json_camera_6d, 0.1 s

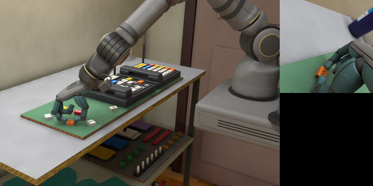R -174 73 822, -3 93 36, -100 -4 1, 8, tips 14 24 90, 15 52 92, 6 37 60. Base. Camera 1094, 4 -93 -36
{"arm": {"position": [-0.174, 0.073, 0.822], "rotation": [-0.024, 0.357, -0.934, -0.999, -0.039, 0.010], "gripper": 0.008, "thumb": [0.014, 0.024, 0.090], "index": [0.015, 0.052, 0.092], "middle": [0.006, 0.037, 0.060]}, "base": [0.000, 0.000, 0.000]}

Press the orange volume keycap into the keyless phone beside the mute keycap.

{"arm": {"position": [-0.160, 0.049, 0.830], "rotation": [-0.164, 0.349, -0.923, -0.986, -0.089, 0.141], "gripper": 0.000, "thumb": [0.015, 0.028, 0.088], "index": [0.016, 0.046, 0.089], "middle": [0.006, 0.037, 0.058]}, "base": [0.000, 0.000, 0.000]}
